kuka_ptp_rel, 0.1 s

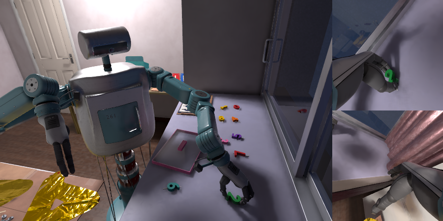R joints 97 52 -62 117 -108 98 -122, 471 -227 246, 0 0 -100, 100 0 0, 96, tips 15 -12 123, 21 106 124, 4 106 125. L joints 81 22 -78 56 41 -74 70, 676 241 18, 0 0 -100, -85 -53 0, 45, tips 15 -17 125, 21 -77 126, 4 -76 125. Torso joints 379. Base. Camera 1020 -144 622, -81 36 -46, 44 90 -7

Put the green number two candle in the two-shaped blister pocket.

L: PTP_REL {A1 0.02, A2 -0.03, A3 0.01, A4 -0.13, A5 0.03, A6 0.05, A7 -0.08}
L: GRIP(36.9)
L: SET_index({index_x 0.0, index_y 1.1, index_z 0.0})
L: SET_middle({middle_x 0.0, middle_y 1.2, middle_z 0.0})
